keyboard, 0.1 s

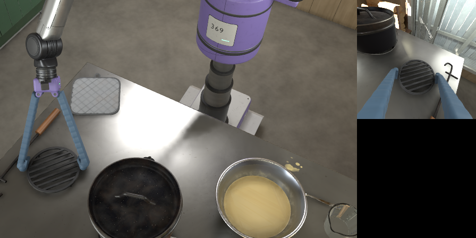R -349 1319 727, 4 79 -61, -100 1 -5, 177. Camera 1343, 5 81 58, 100 -6 0

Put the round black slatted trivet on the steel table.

> f2 x15
